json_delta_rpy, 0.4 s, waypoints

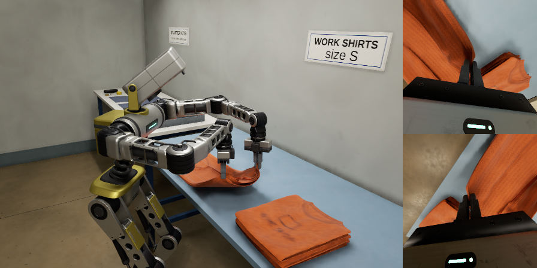R 432 -21 151, 6 -6 -100, -20 98 -7, 5. L 561 116 151, 9 -8 -99, 97 -20 11, 5. Base. Camera 628 -1088 724, -25 91 -34, 96 27 2

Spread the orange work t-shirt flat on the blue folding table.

{"right": {"position": {"x": 0.2, "y": -0.5, "z": 43.8}, "rotation": {"roll": -1.6, "pitch": -1.0, "yaw": 3.3}, "grip": 0.02}, "left": {"position": {"x": -0.2, "y": -0.6, "z": 43.6}, "rotation": {"roll": -1.4, "pitch": -2.6, "yaw": -4.2}, "grip": 0.06}}
